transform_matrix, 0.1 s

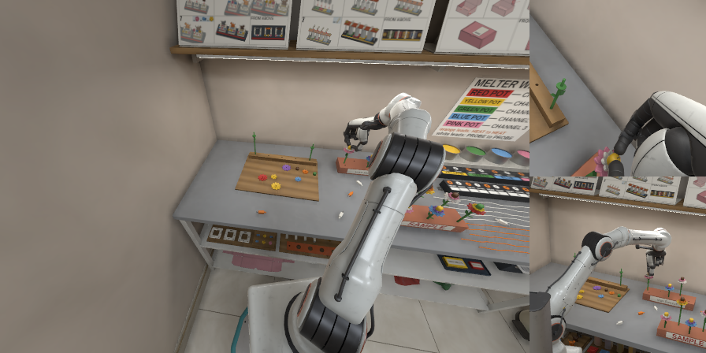R 706 -370 159, 0 0 -100, 99 13 0, 2, tips 23 48 156, 26 80 158, 9 64 89, -14 61 80, -31 59 73. Base. Camera 23 145 689, 70 -8 -71, -12 -99 0
matrix: -0.127 0.992 0.003 0.706 0.992 0.127 0.000 -0.370 -0.001 0.003 -1.000 0.159; gripper: 0.002; thumb: 0.023 0.048 0.156; index: 0.026 0.080 0.158; middle: 0.009 0.064 0.089; ring: -0.014 0.061 0.080; little: -0.031 0.059 0.073
base: 0.000 0.000 0.000

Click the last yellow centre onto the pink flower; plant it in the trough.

matrix: -0.127 0.992 0.003 0.705 0.992 0.127 0.000 -0.375 0.000 0.003 -1.000 0.157; gripper: 0.000; thumb: 0.026 0.065 0.148; index: 0.029 0.065 0.149; middle: 0.009 0.063 0.090; ring: -0.015 0.062 0.079; little: -0.030 0.059 0.073
